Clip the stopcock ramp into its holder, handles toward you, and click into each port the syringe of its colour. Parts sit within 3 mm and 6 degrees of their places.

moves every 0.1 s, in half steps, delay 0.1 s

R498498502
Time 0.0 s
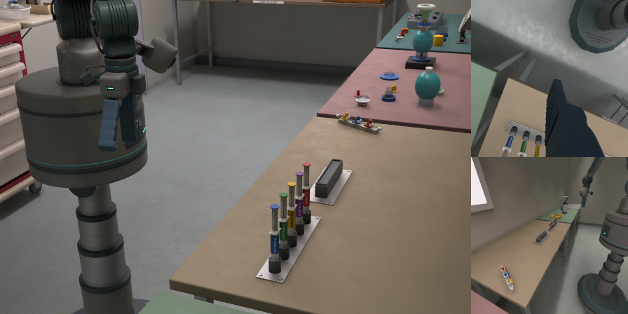C523 R441619546500600500523500597090e417483603

B501501503
B504504511
B508507521
B512511532
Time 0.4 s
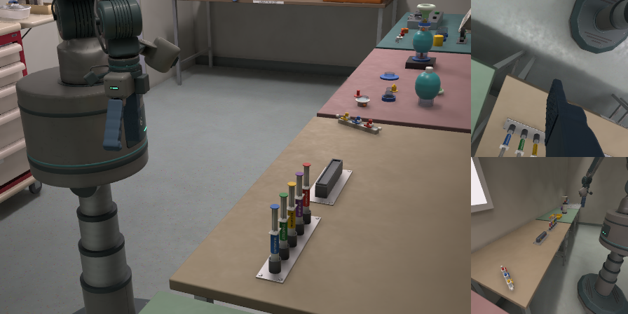C523 R444619547500600500521500598090e419483604

R501496504 B516515542
B519518550
B522521558
B524524566
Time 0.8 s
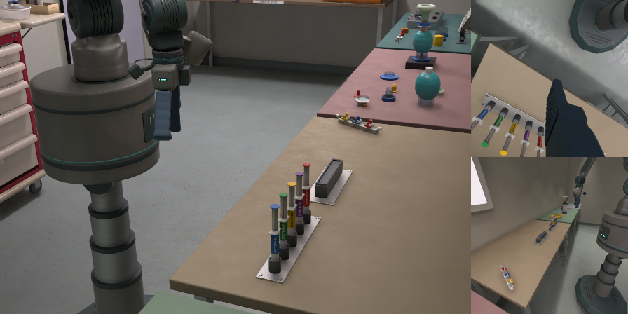C523 R467619561500600500508500600090e432482613

B526526571
B527528575
B528529578
B529529580
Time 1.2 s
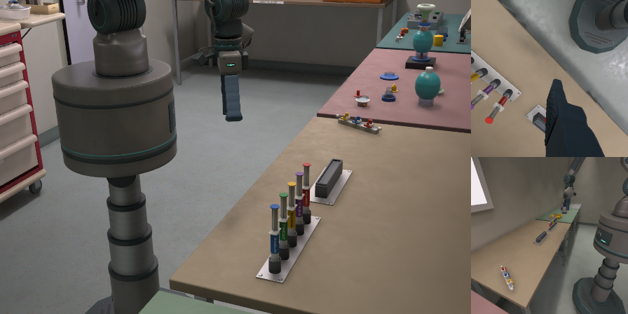C523 R499619589500600500486500599090e453482631

B529529579
B528528577
R496498501 B527527574
B525526570
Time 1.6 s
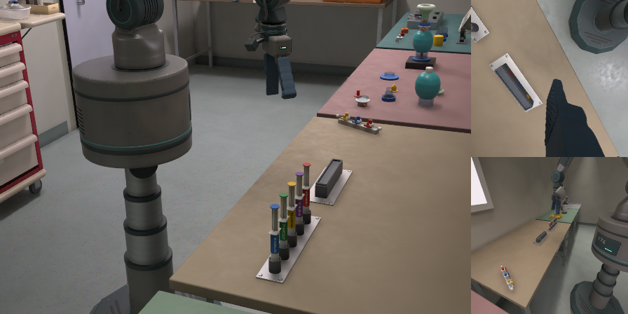C523 R524619622500600499465500594090e471482657

B523523564
B521520556
B518517548
B515514539
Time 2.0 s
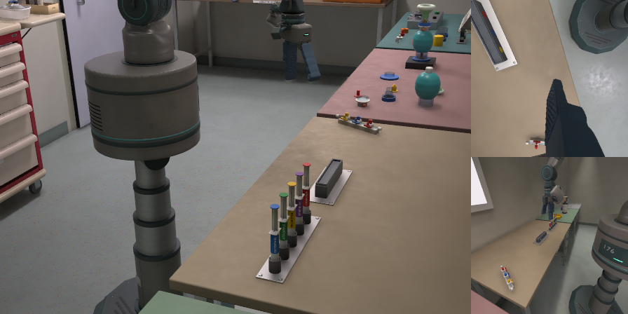C523 R540619660500600499446500584090e481482681

B511510529
B507507518
B503503508
hold
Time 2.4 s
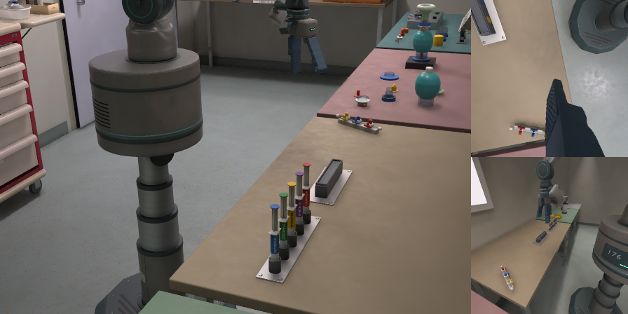C523 R544619675500600499440500580090e484483693

hold
hold
hold
hold
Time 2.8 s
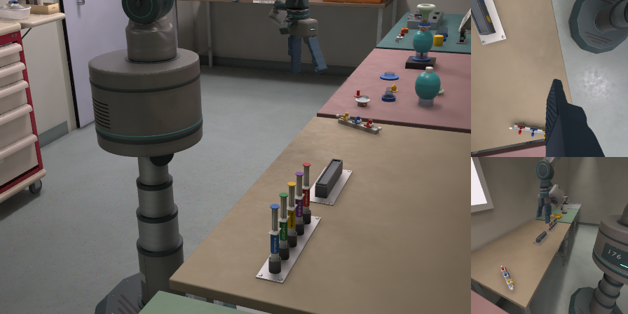C523 R544619675500600500440500580090e485483693

hold
hold
R509506511500502500460
R523516525500504500460
R543528542500514500460
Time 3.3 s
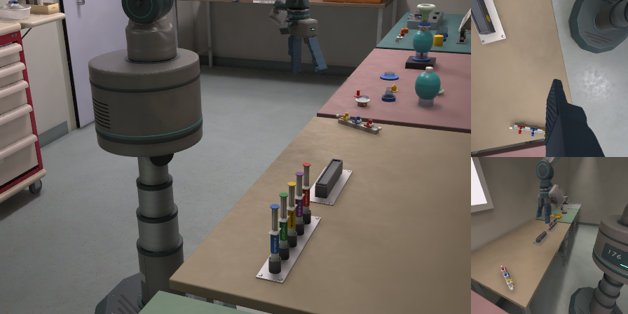C523 R545620676500600500440500580090e486483694

R558538556500528500464
R565544563500546500500
R565546563500560498500
R559544558500566498500
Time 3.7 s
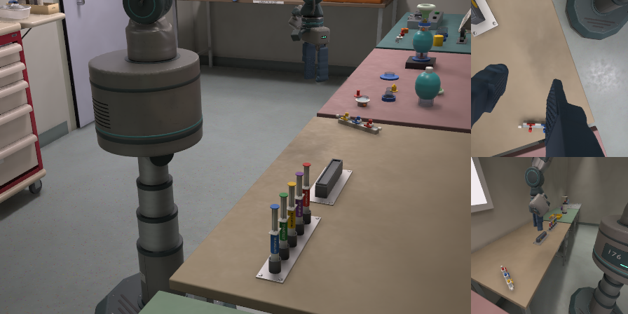C523 R557628687499600499459500591047e497491698

R556542555500568498500
R556540553500568498500
R556542553500568496500
R556542553500570496500
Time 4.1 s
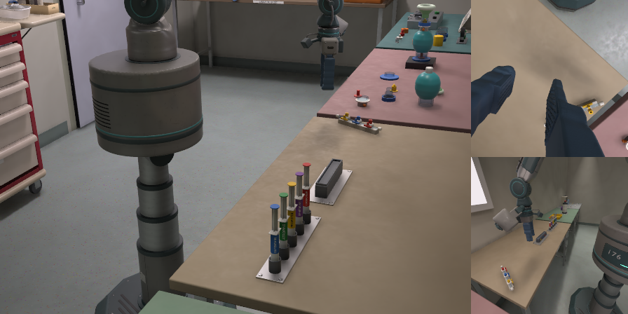C523 R571638699498600499508501600042e509502704

R556544553500568498500
R558548554500566498500
R562554556500564498500
R560554556500552498500
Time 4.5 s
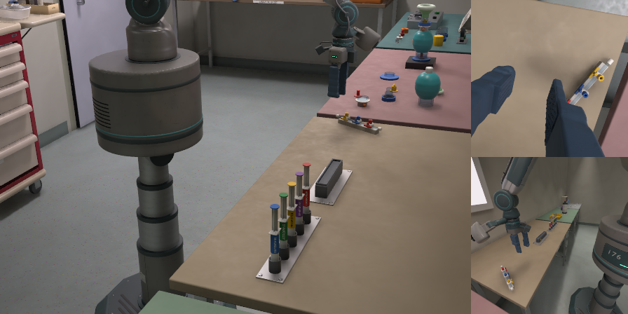C523 R584649711499600500557501582042e519514710

R554552551500534496500
R543544542500518496500
R532536532500508496500
R521526523
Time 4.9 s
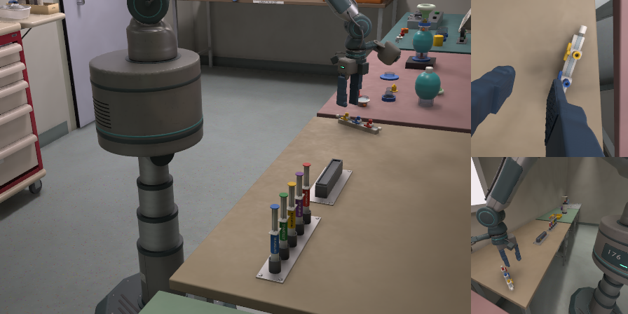C523 R596661722499600500578501563042e527530716

R512516514
R505506507
hold
hold
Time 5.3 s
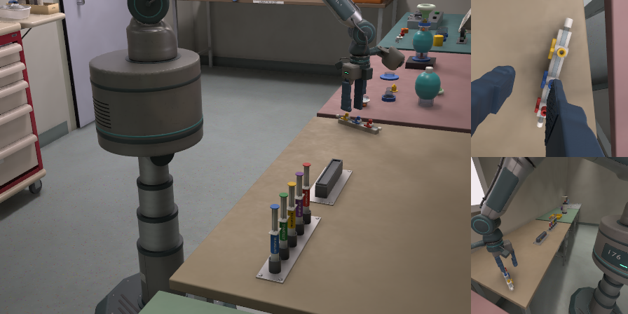C523 R600665725500600500578500562042e529536718

R496496500500500500500
hold
R500498500
R511504507500496500500
R523514513500494500500
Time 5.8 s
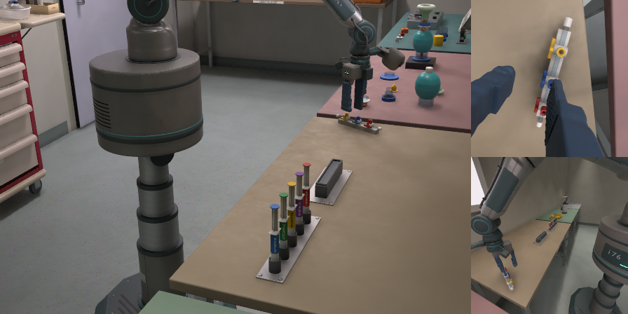C523 R600665725500600500578500562042e530536718

R519530510500494500500
R509540505
R502542502500498498500
R498540500
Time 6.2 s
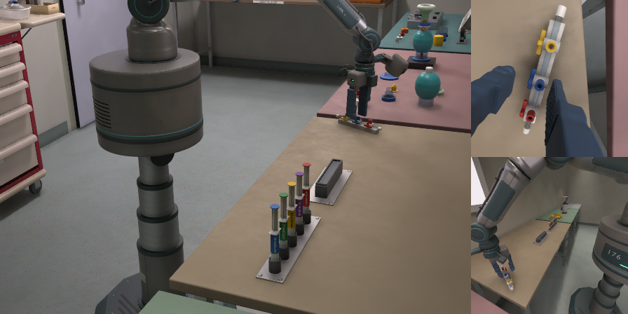C523 R604673727499600500576501565042e532545719

R494532497
R492520497
R494508497
hold
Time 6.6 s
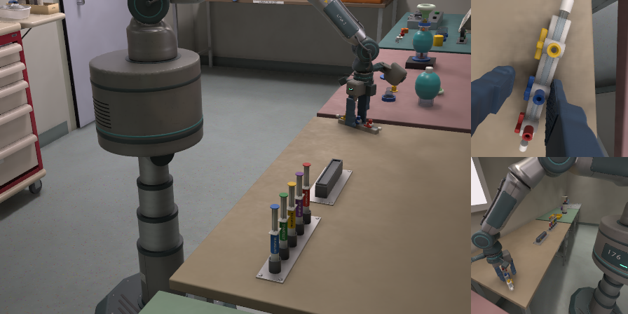C523 R604679727500600500576500565042e533551719

hold
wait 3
R496492501
hold
R496494501
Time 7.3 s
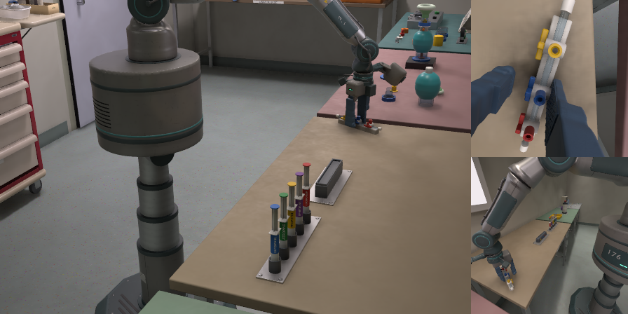C523 R604679727500600500576500565042e533550719

hold
hold
R496496500500500500470
hold
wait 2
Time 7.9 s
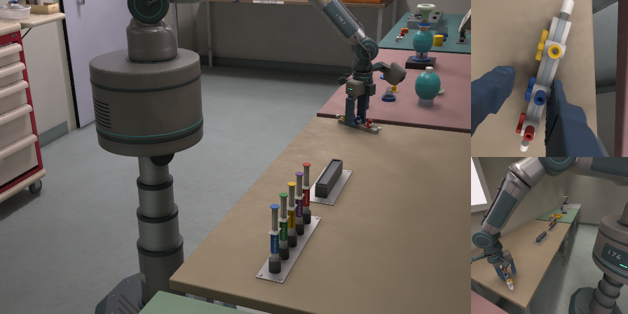C523 R603679727500600500576500565038e533550719

hold
hold
hold
R495484493
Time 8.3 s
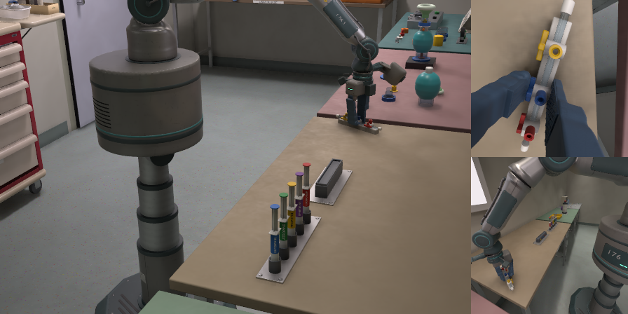C523 R603679726500600500576500565024e533550719

R492468485
R486450464500502500500
R477440439500506500500
R470444416500514500500
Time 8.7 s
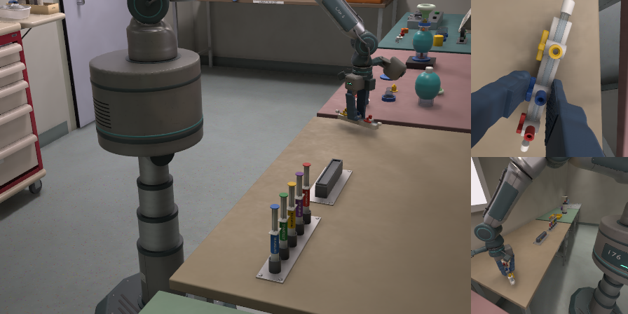C523 R602672721500600500576500564024e532544717

R466456403500522502500
R463470395500532502500
R461478392500540500500
R461484390498544500500
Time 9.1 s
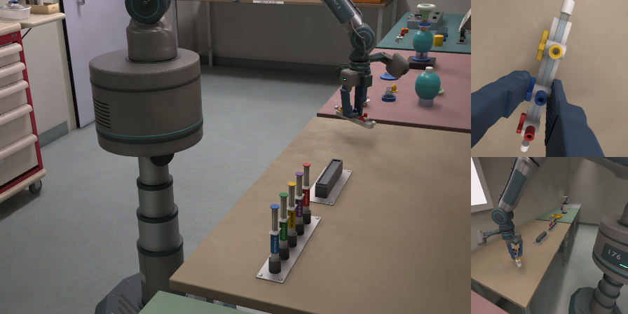C523 R594664699500600501588499548024e528532704

R461488390498546500500
R461490390498548500500
R461490390498548500500
R461488390498548500500
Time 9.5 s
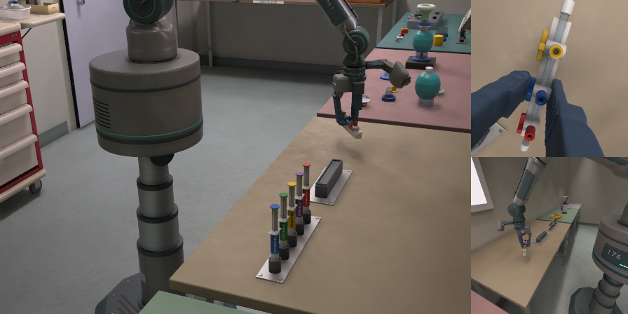C523 R586662675501600501599499514024e524526690

R461488390498548500500
R461490392498544500500
R461490392498540500500
R461490390498534500500
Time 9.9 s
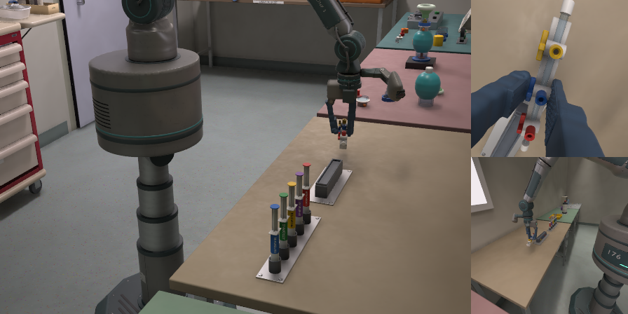C523 R578660651502600500598498479024e519524676

R461490390498526500500
R466494401498516500500
R470496416498508500500
R477506441
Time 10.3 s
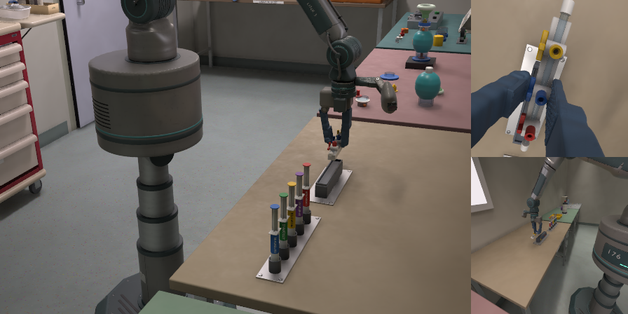C523 R570659628502600499593498462024e513525663

R485516462
R490522481
R495520493500500498500
R498512500
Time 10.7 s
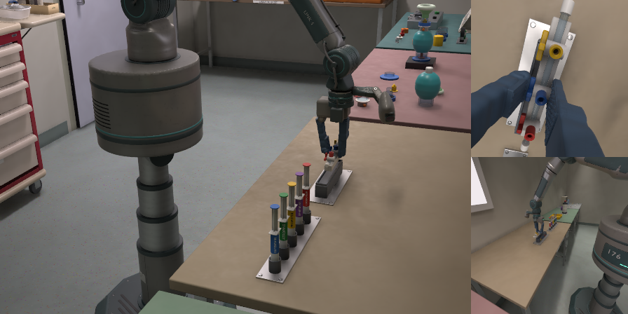C523 R568663620502600499593498462024e512529657

hold
hold
hold
R494498497
R493498493
